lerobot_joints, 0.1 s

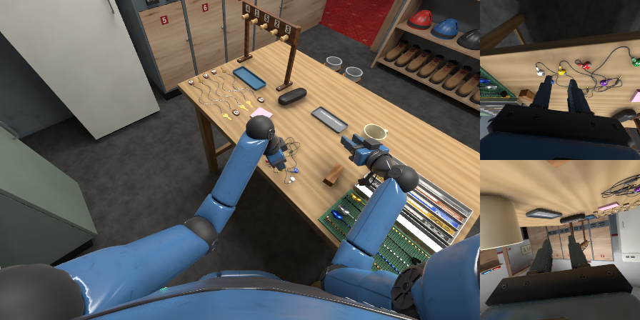R joints 37 4 114 47 -68 -44, 573 -395 114, 91 17 -37, -18 98 0, 33. L joints -34 27 96 14 -104 -31, 509 -142 69, 14 -38 -92, 94 33 1, 33. Torso joints 622. Camera 102 -1 686, 56 -1 -83, -1 -100 0
{"right_j1.pos": 36.7, "right_j2.pos": 4.3, "right_j3.pos": 114.4, "right_j4.pos": 47.2, "right_j5.pos": -67.8, "right_j6.pos": -44.0, "right_grip.pos": 35, "left_j1.pos": -34.5, "left_j2.pos": 27.0, "left_j3.pos": 96.5, "left_j4.pos": 13.9, "left_j5.pos": -103.5, "left_j6.pos": -30.8, "left_grip.pos": 35, "t1.pos": 621.5}

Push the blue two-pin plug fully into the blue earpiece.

{"right_j1.pos": 36.8, "right_j2.pos": 4.3, "right_j3.pos": 114.4, "right_j4.pos": 47.2, "right_j5.pos": -67.8, "right_j6.pos": -44.0, "right_grip.pos": 35, "left_j1.pos": -25.3, "left_j2.pos": 16.9, "left_j3.pos": 109.7, "left_j4.pos": 26.5, "left_j5.pos": -96.4, "left_j6.pos": -35.3, "left_grip.pos": 35, "t1.pos": 621.5}
